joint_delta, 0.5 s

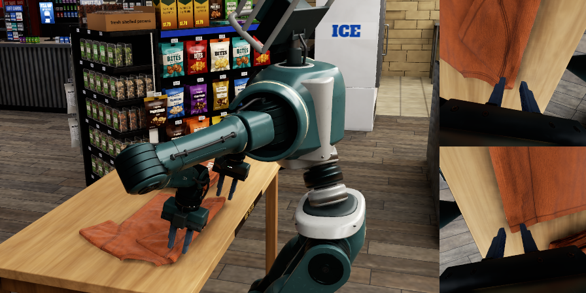R joints 77 57 -119 141 37 -72 7, 284 -193 38, 25 1 -97, 97 0 25, 30. L joints 81 54 -122 140 -140 71 8, 292 190 42, 25 -1 -97, -97 1 -25, 30. Torso joints 371. Base. Camera -203 1334 688, 30 -91 -29, -95 -30 -2

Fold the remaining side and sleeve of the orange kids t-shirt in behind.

R567508542481647503428500 L586475551452687492419500 B500500500
